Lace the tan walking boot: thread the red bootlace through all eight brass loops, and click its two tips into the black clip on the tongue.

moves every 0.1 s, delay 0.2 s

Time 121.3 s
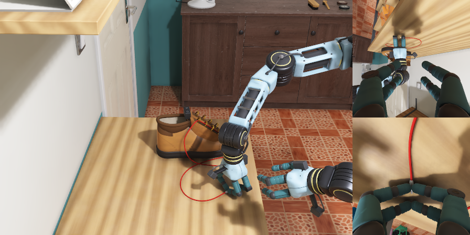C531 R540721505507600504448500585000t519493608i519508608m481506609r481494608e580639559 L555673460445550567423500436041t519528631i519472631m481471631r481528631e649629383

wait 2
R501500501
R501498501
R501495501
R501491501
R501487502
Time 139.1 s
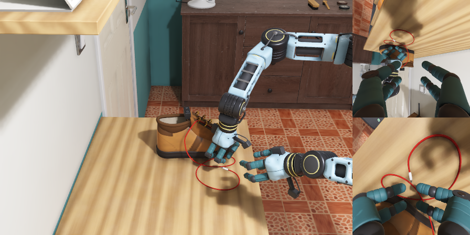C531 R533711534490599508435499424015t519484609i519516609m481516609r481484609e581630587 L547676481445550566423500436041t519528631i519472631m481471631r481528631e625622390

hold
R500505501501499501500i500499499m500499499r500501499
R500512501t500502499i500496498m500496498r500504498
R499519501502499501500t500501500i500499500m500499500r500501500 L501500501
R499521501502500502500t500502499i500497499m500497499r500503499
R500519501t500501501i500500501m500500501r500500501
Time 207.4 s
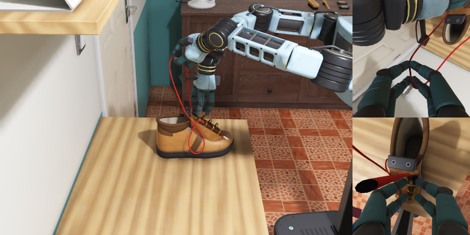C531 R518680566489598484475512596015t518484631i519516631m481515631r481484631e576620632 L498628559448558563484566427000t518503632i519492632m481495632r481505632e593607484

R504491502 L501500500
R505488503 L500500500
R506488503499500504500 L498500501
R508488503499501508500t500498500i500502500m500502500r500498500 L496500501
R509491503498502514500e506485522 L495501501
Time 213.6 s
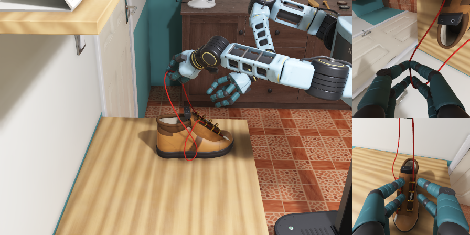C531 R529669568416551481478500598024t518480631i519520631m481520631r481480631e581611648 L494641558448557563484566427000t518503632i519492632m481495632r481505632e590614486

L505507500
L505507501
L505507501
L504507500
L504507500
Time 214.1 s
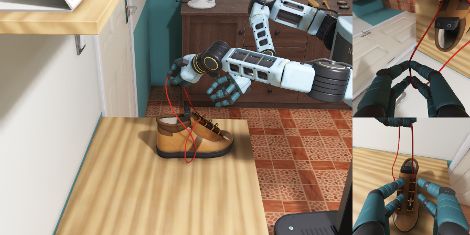C531 R529669568416551481478500598024t518480631i519520631m481520631r481480631e581611648 L495645558448557563484566427000t518503632i519492632m481495632r481505632e590615484

L505507500
L505507500
L505507501
L504507501
L504508501
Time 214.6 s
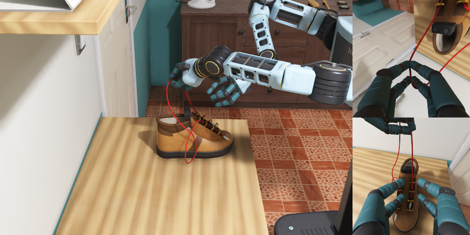C531 R529669567416551481478500598024t518480631i519520631m481520631r481480631e581611648 L497648558448557563484566427000t518503632i519492632m481495632r481505632e591616483

L504508500
L505507500
L504506500
L504505500
L503504501
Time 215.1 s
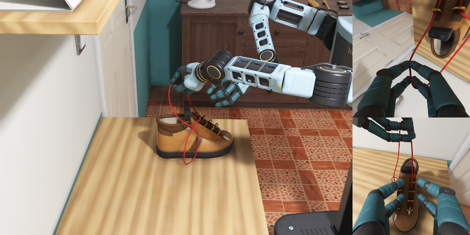C531 R529669568416551481478500598024t518480631i519520631m481520631r481480631e581611648 L498652559448558563484566426000t518503632i519492632m481495632r481505632e591617481

L503502501
hold
hold
hold
hold
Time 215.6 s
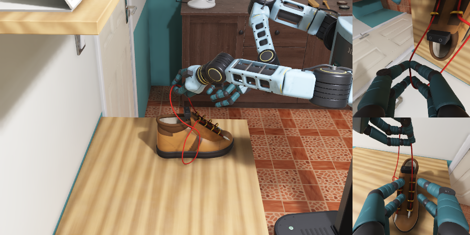C531 R529669568416551481478500598024t518480631i519520631m481520631r481480631e581611648 L499654559448558563484566427000t518503632i519492632m481495632r481505632e591617481

hold
hold
hold
hold
hold
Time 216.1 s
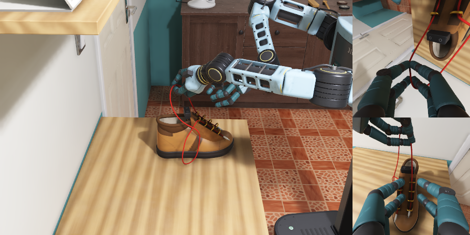C531 R529669567416551481478500598024t518480631i519520631m481520631r481480631e581611648 L499654559448558563484566427000t518503632i519492632m481495632r481505632e591617481

L501499500
L502499499
L503501498
R502501500 L505503494
R503503499 L507505489
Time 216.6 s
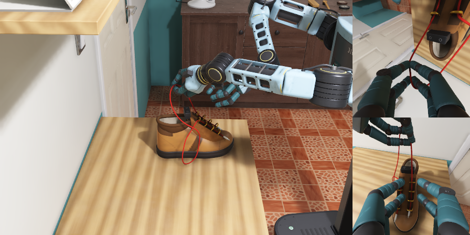C531 R529669567416551481478500598024t518480631i519520631m481520631r481480631e581611648 L499654559448558563484566427000t518503632i519492632m481495632r481505632e591617481

R506508497500499501500t500502499i500496499m500497499r500503499 L509507485
R508513493499498503500t500506498i500490497m500491497r500510497 L511508483
R511519490499497504500t500502500i500496499m500497499r500503499 L512510483
R513522489499497505500t500505499i500491497m500492498r500509497e493514486 L512510483
R514524489499497505500t500499501i500500501m500500501r500500501e493515484 L511511484
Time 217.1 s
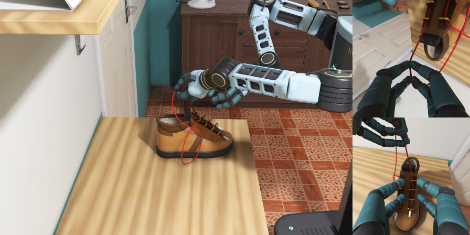C531 R531672567416550480477500597018t518482630i519517631m481517630r481483630e580613647 L501656554447557563484566426000t518503632i519492632m481495632r481505632e594618476

R514524488498497505500t500504499i500493498m500493498r500507498e494506477 L511512486
R514525487498496504500t500500501i500500501m500500501r500499501e496491464 L511513487e507504489
R514524487498496505500t500499501i500505502m500504502r500496502e500475448 L511515488e507504490
R513523489499497504500i500506502m500505502e504472441 L511515488
R512521491499498504500e508477440 L511515487
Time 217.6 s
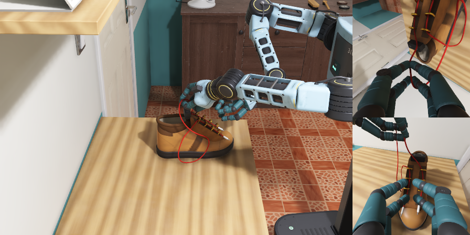C531 R535681562413544476473500596008t518486630i519510629m481511629r481489629e577616638 L505661547448557563484566427000t518503632i519492632m481495632r481505632e598620469

R509516493500498503500e508487453 L511515488
R506511496500498502500r500499500e506494470 L511514489
R504506498500499501500e503499485 L510512492
Re501500494 L507509494
L505506497t500485491i500524487m500521487r500479488
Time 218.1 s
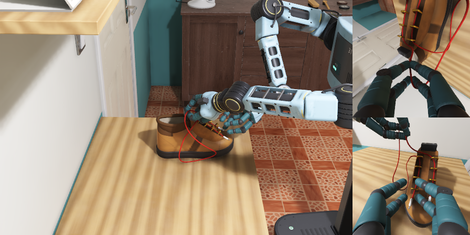C531 R540691556412537471468500595015t518484631i519515631m481515631r481484631e579608616 L510669541448557563484566427000t518503632i519492632m481495632r481505632e601622464

Lt500495495i500512492m500510493r500490493
Lt500507498i500499497m500496498r500504498
Lt500510499i500494499m500491499r500508499
L501499501t500510500i500493500m500492500
hold
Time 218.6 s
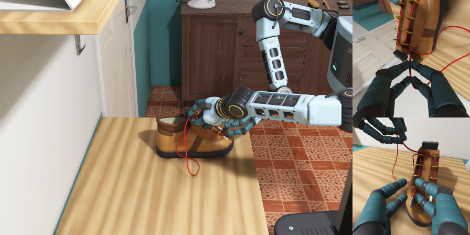C531 R541692556412537470468500595015t518484631i519515631m481515631r481484631e579608614 L511671539448557563484566427000t519506631i519492631m481494631r481507631e603623462

Lt500502500i500497500
hold
Lt500505500i500494500m500493500r500507500
hold
hold
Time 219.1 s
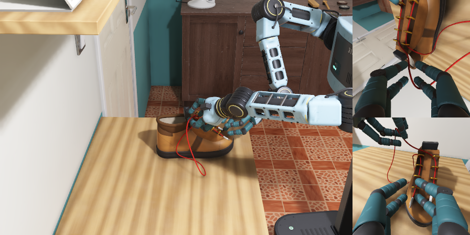C531 R541692556412537470468500595015t518484631i519515631m481515631r481484631e579608614 L511671539448557563484566427013t519515631i519486631m481486631r481513631e603623462

hold
Lt500504500i500496500m500496500r500504500
hold
hold
hold
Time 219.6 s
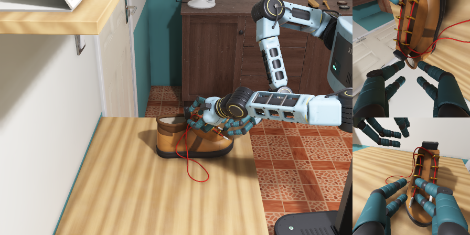C531 R541692556412537470468500595015t518484631i519515631m481515631r481484631e579608614 L511671539448557563484566427025t519521631i519479631m481479631r481521631e603623462

L502499500
L503498499
L504496498
L506494496
L508492494500500499500
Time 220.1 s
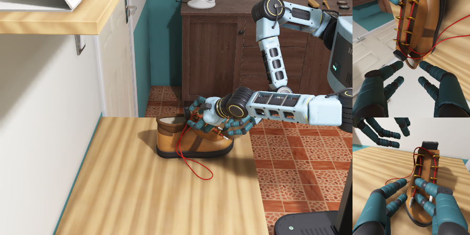C531 R541692556412537470468500595015t518484631i519515631m481515631r481484631e579608614 L512671539448557563484566427030t519523631i519477631m481477631r481523631e603623462

L511491491499500498500
L514489488497502495500
L519488485494503492500
L522486483492504490500
L524486482491504488500
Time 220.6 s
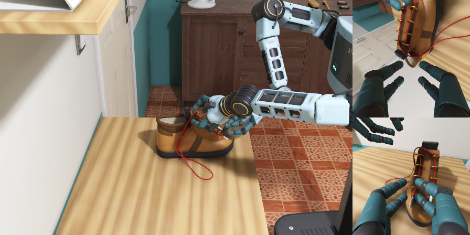C531 R541692556412537470468500595015t518484631i519515631m481515631r481484631e579608614 L514668536449559563485566426031t519523631i519477631m481477631r481523631e606621459

L522488484492504489500
L517491488494503491500
L511494493496503494500
hold
hold
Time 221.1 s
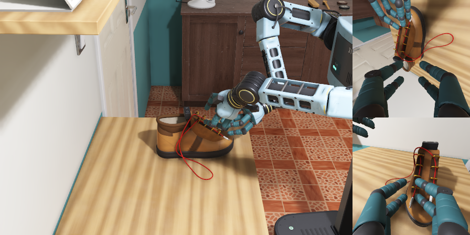C531 R541692556412537470468500595015t518484631i519515631m481515631r481484631e579608614 L524664527461572558490559420031t519523631i519477631m481477631r481523631e611616456

hold
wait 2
R501499502
hold
L501500502
hold
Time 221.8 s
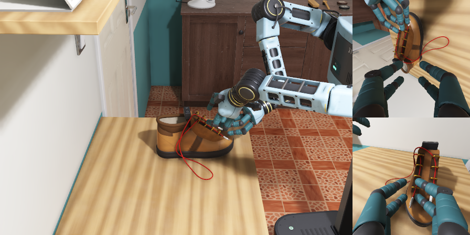C531 R541692556412537470468500595015t518484631i519515631m481515631r481484631e579608614 L525663526465575556491557419031t519523631i519477631m481477631r481523631e611615456

hold
L501499501
hold
R500500501t500505500i500495500m500496500r500505500
R500501501e501500497
R500503501t500505500i500495500m500496500r500505500e501500496
R500503501t500505500i500495500m500495500r500505500e501501495
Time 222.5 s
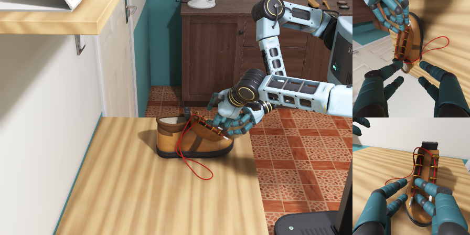C531 R540692556412537470468500595011t518486631i519514631m481514631r481486631e579608614 L525663526465575556491557419031t519523631i519477631m481477631r481523631e610615456

R499504501t500505500i500495500r500505500e501501494
R499504501t500505500i500495500m500495500r500505500
R499505501t500504500i500495500m500495500r500505500
R499504501t500501500i500499500m500499500r500501500e500502496
R499504501t500505498i500493497m500495498r500506497e501502494
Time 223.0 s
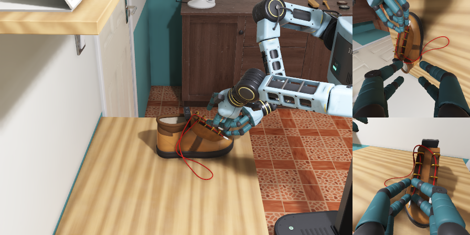C531 R540694556412537470468500595000t518493631i519507631m481508631r481493631e580608612 L525663526465575556491557418031t519523631i519477631m481477631r481523631e610615456

R498504501m500494498e501501494
Re501501496
R499501501m500495498
R498499501
R497498501r500506498
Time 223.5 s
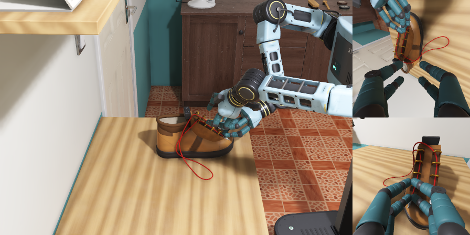C531 R539695556412537470468500595000t518494631i519507631m481507631r481494631e580609610 L525663526465575556491557418031t519523631i519477631m481477631r481523631e610615456

R496496501
R495496501t500504498r500505498
R495496501i500494497
R495496501
R496496501t500503498i500495497m500497498
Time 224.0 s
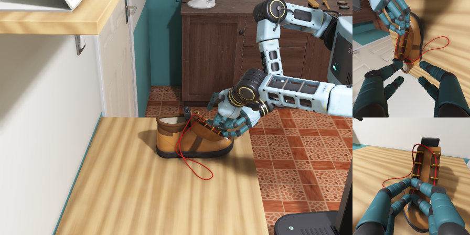C531 R537695556412537470468500595000t518494631i519507631m481506631r481494631e580608610 L525663526465575556491557418031t519523631i519477631m481477631r481523631e610616456

R498497501i500495498
R503497501
R508496502t500503499i500495498
R512494502t500501499i500497498m500498499r500503498
R514493502t500496500i500503499m500503500r500497499
